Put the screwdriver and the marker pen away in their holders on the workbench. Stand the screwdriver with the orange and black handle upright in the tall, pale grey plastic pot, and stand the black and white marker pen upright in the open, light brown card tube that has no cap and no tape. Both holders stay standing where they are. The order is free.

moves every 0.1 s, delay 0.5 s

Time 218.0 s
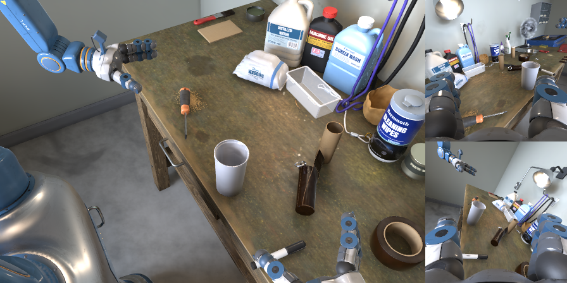C550 R530628307485507599590459517115t500428616i515570617m485570617e480573248 L453636428599507484484506401115t500572616i515429617m485429617e381559420

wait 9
L500500501499500501500i500501500m500501500
L502504504495499505500t500495500i500506500m500506500
L504509507491498509500t500488500i500512500m500512500
L505513510487496513500t500488500i500511500m500511500
L506515513484495515500t500489499i500511499m500511499
L506515514483493516500t500490499i500511499m500511499
L507515513483492517500t500489500i500511500m500511500
L507514513484491517500t500488498i500512497m500512497
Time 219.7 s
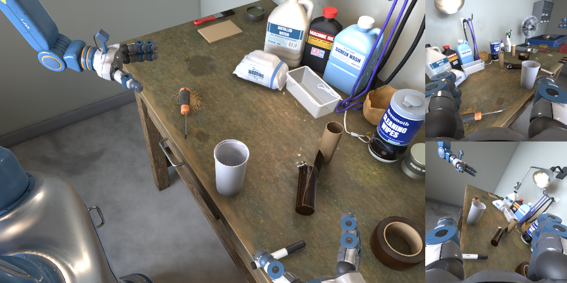C550 R530628307485507599590459517115t500428616i515570617m485570617e480574248 L453638429598511485485500401114t500569616i515433618m485433618e381559419

L506513513484489517500t500488496i500512495m500512495
L506513513484488517500t500488493i500513493m500513493
L506512512485487516500t500490495i500507497m500507497
L505511512486485516500t500494499i500505500m500505500
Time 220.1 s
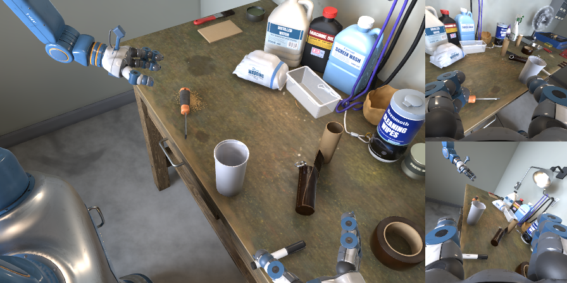C550 R530628307485507599590459517115t500428616i515570617m485570617e480574248 L456644435594531488497474404086t500556616i515447617m485447617e383557418

L505511511486485516500t500498499i500502499m500502499
L505510511487484515500t500499499i500501500m500501500
L505509511488483515500t500493497i500506498m500506498
L505510510489482515500t500500499i500501499m500501499
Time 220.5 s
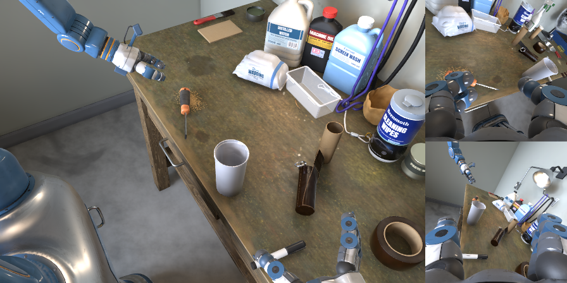C550 R530628307485507599590459517115t500428616i515570617m485570617e480573248 L460651440585552493522453414058t500542612i515461612m485461612e385556416

L506511511490480514500t500498499i500501499m500501499
L507512511491479514500t500491495i500507496m500507496
L507514511492479513500t500499499i500501499m500501499
L507517512493479513500t500501500i500500499m500500499
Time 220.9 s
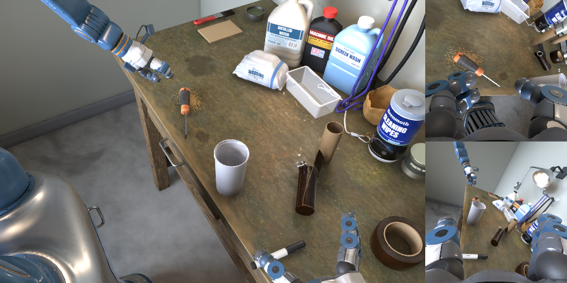C550 R530628307485507599590459517115t500428616i515570617m485570617e480573248 L462655445571571499552446434051t500538610i515464612m485464612e390555414

L507519513494479513500
L508519512496479511500
L508519510498481509500
L506517508498485507500
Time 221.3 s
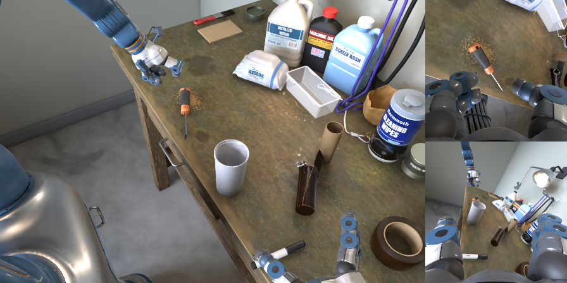C550 R530628307485507599590459517115t500428616i515570617m485570617e480573248 L465661450553585506579454461041t500532607i515468609m485468609e401555410

L504514507499489505500
R499499500 L503508504500494503500
hold
L499500499
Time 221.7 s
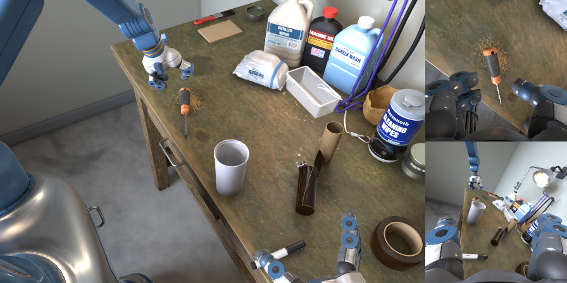C550 R530628307485507599590459516115t500428616i515570617m485570617e480573248 L469669456533594512594468492045t500534608i515467609m485467609e422562403

hold
L500501500
L502509502
L504518503
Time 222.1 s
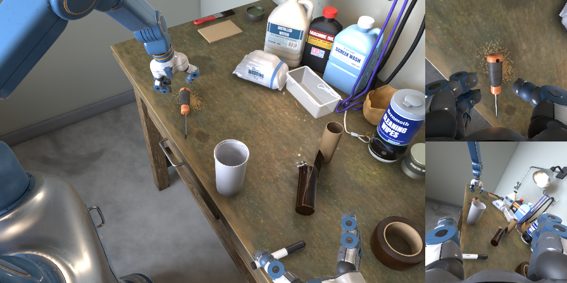C550 R530628307485507599590459517115t500428616i515570617m485570617e480573248 L471674458525596515596474505045t500535608i515467609m485467609e433569399

L505523504
L506523505
L505520503500501500500
L504517502
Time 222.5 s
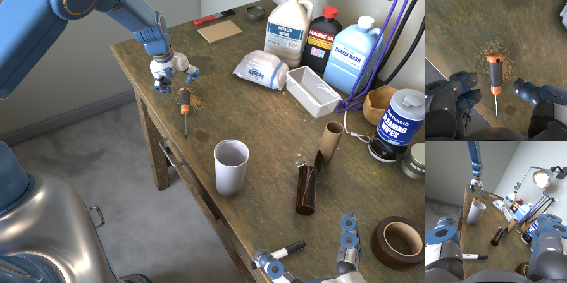C550 R530628307485507599590459517115t500428616i515570617m485570617e480573248 L471675458525596515596474505045t500535608i515467609m485467609e433570399

L503513502
L502509502
L501505500
hold
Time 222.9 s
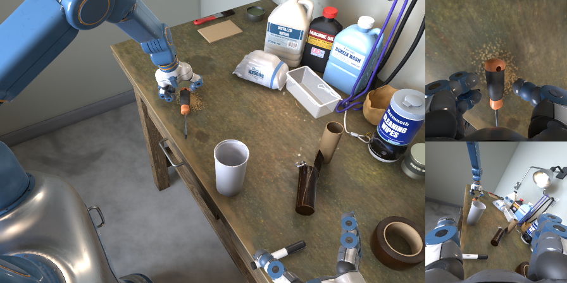C550 R530628307485507599590459517115t500428616i515570617m485570617e480573248 L473685460525596515597474505045t500535608i515467609m485467609e436577402

hold
hold
Lt500495500i500505500m499504501
hold
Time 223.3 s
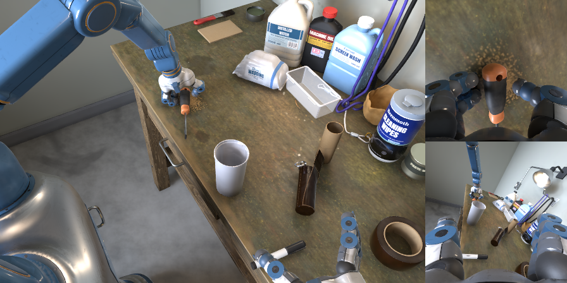C550 R530628307485507599590459517115t500428616i515570617m485570617e480573248 L475690461525596515597474505045t500535608i515467609m485467609e438582405

Lt500495500i500505500
Lt500495500i500505500m500505500
Lt500495500i500505500m500505500
Lt500495500i500505500m500505500
Lt500495500i500505500m499505500
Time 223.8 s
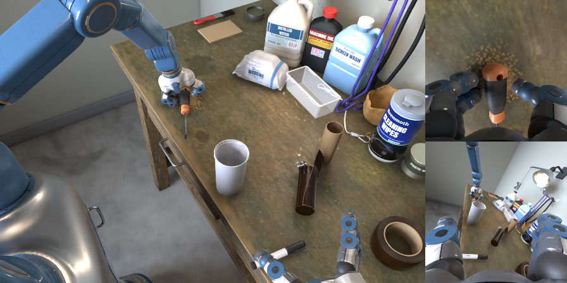C550 R530628307485507599590459517115t500428616i515570617m485570617e480573248 L474690461524596515597475504042t500533608i515468609m485468609e438582405

Li500505500m499505500
Lt500500499i500505500m499500500
Lt500496498i500502499m500503499
Lt500490494i500507496m500508496
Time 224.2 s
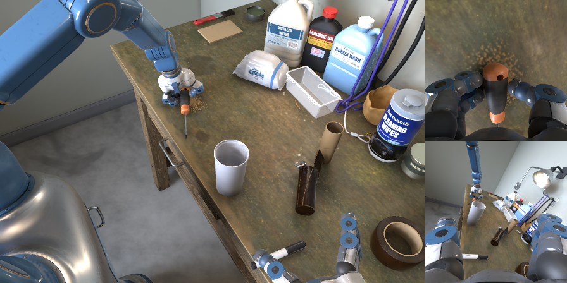C550 R530628307485507599590459517115t500428616i515570617m485570617e480573248 L474690461524596515597475504032t500527608i515474609m485472609e438582405

Lt500485490i500511493m500512493
Lt500485489i500513491m499514492
Lt500486490i500514491
Lt500487491
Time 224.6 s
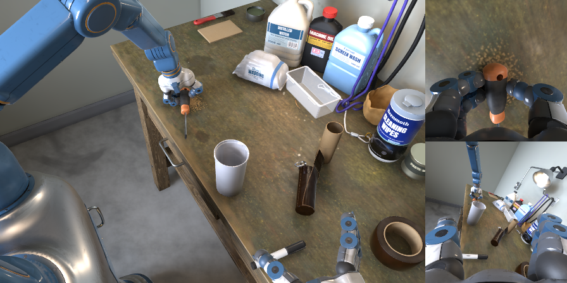C550 R530628307485507599590459517115t500428616i515570617m485570617e480573248 L474690461524596515597475504028t500526608i515477610m485473610e438582405

Lt500487492i500514490
hold
hold
L501494500
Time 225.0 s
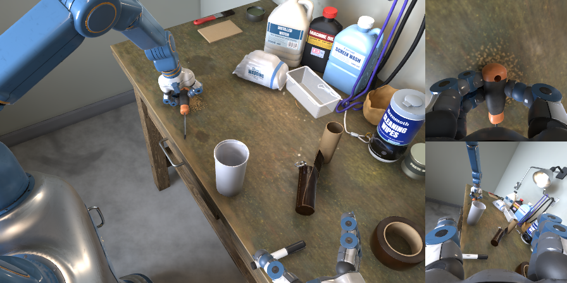C550 R530628307485507599590459517115t500428616i515570617m485570617e480573248 L474690461524596515597475504025t500522606i515476610m485474610e438582405

L501485499
L501474497501501498500
L502466494502502497500
L504458490503503497500t500488493i500515490m500515492
L505453487505505497500
L506450484506506495500
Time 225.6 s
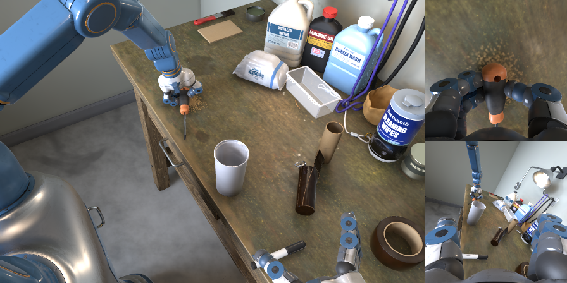C550 R530628307485507599590459517115t500428616i515570617m485570617e480573248 L474690461524596515597475504025t500522606i515476610m485473610e438582404

L507450482506506495500
L508450480507507495500
L509452478508507494500
L510454476510508493500
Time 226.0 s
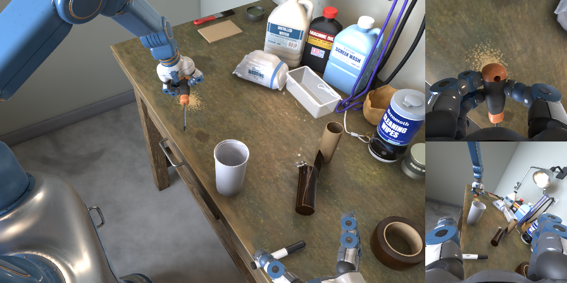C550 R530628307485507599590459517115t500428616i515570617m485570617e480573248 L476675458528594517596471501024t500522606i515476610m485474610e434571399

L512456474511509493500i499515489
L513460472512509493500
L513463470514509492500
L514466467515509492500
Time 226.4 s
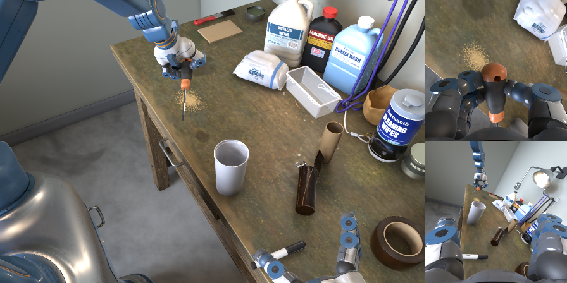C550 R530628307485507599590459517115t500428616i515570617m485570617e480573248 L479653450538590523592464488024t500522606i515476610m485474610e423555389

L515470466516510492500
L515474465517510492500
L515477465518509492500
L517480463519508492500
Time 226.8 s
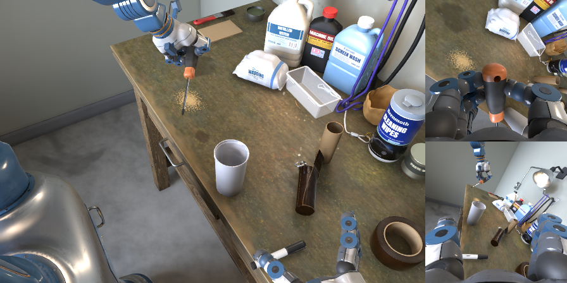C550 R530628307485507599590459517115t500428616i515570617m485570617e480573248 L483635440550581531586458472024t500522606i515476610m485474610e410544379

L517482462520507492500t500488494i500516488m500514491
L517486462521506493500
L517490461521506493500
L517494460521505493500
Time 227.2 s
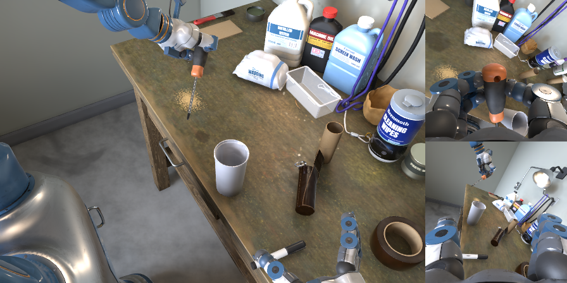C550 R530628307485507599590459517115t500428616i515570617m485570617e480573248 L490620423566563541573458447024t500522606i515476610m485474610e399539374

L517497461521504493500e529512456
L516501464520503493500
L515504467517502494500
L512505473514501496500
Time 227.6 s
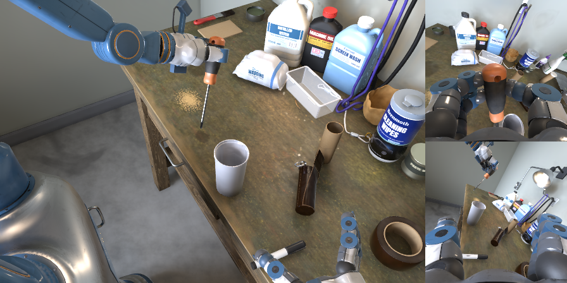C550 R530628307485507599590459517115t500428616i515570617m485570617e480573248 L496613408577543548563467429025t500522607i515476610m485474610e400538366

L508504480511500497500
L504502489
L501501497501500499500
hold
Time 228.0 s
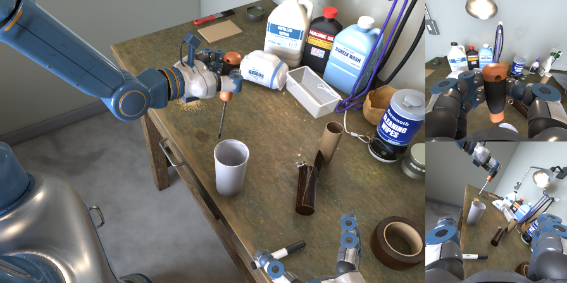C550 R530628307485507599590459517115t500428616i515570617m485570617e480573248 L504611389584515552554488417025t500523608i515476610m485474610e411543348

hold
hold
hold
L500507500500500501500
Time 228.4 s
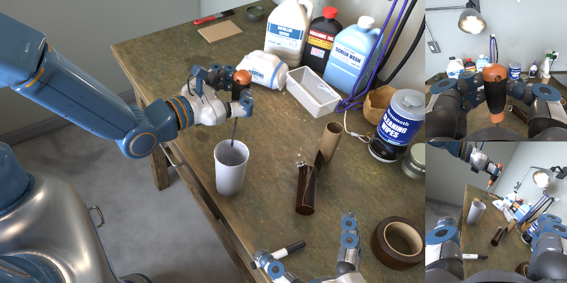C550 R530628307485507599590459517115t500428616i515570617m485570617e480573248 L508613380585502553553499415025t500523608i515476610m485474610e418550336

L500517499499500502500
L500526499e517515491
L500531499
L500536499
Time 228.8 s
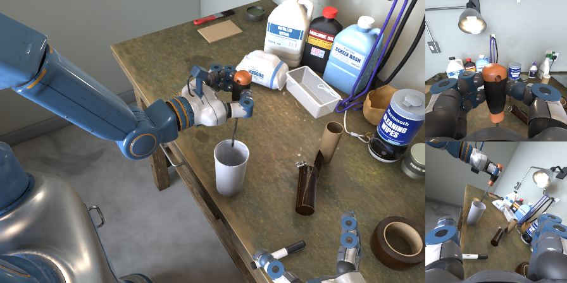C550 R530628307485507599590459517115t500428616i515570617m485570617e480573248 L508613380585502553553498415025t500523608i515476610m485474610e418550336

L500539500
L499539501t500488493i499516487m501514491
L499537500e523531492
L500533500e519529492
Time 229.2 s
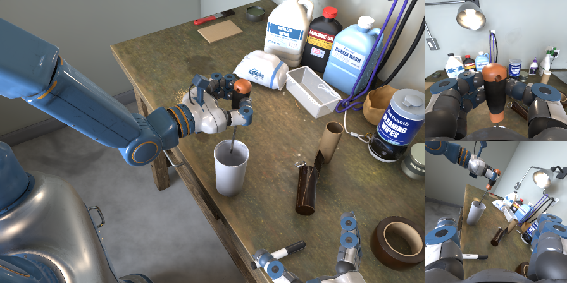C550 R530628307485507599590459517115t500428616i515570617m485570617e480573248 L508618380585504553553498415025t500523608i515476610m485474610e423554334

L499528499
L499521500
L500514500
L499507500
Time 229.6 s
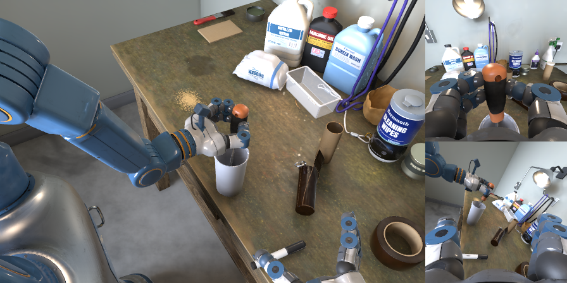C550 R530628307485507599590459517115t500428616i515570617m485570617e480573248 L508637380585504553553498415025t500523608i515476610m485474610e434566331

hold
hold
hold
hold
